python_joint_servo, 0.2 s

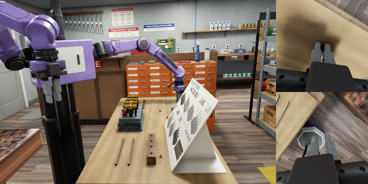R joints 139 21 25 80 -10 -82 39, 579 -246 309, 0 0 -100, 8 -100 0, 18. L joints 115 62 -13 57 1 -53 22, 346 718 27, 0 0 -100, 88 -48 0, 9. Torso joints 827. Base. Camera 1235 -448 474, -74 63 -25, 66 75 -5
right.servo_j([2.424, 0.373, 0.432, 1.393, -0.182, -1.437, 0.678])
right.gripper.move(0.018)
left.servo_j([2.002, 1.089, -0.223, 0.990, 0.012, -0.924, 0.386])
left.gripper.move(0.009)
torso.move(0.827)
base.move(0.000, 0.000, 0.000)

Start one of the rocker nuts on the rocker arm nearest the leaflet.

right.servo_j([2.425, 0.374, 0.432, 1.394, -0.183, -1.437, 0.677])
left.servo_j([2.091, 1.071, -0.293, 1.049, -0.004, -0.911, 0.401])
left.gripper.move(0.000)
